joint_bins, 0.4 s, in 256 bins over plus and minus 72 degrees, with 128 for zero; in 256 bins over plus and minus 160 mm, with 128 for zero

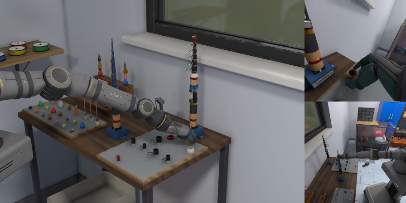R joints 17 94 -45 39 18 12 93, 620 -410 30, 61 -7 -79, -11 -99 0, 22, tips 13 16 105, 13 63 105, 5 37 63. Torso joints 564. Base. Camera -677 -905 748, 83 41 -38, 43 -90 -2

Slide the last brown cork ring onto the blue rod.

128 128 128 128 128 128 128 41 128 132 128 128 124 128 128 128 128 128 128 128 128
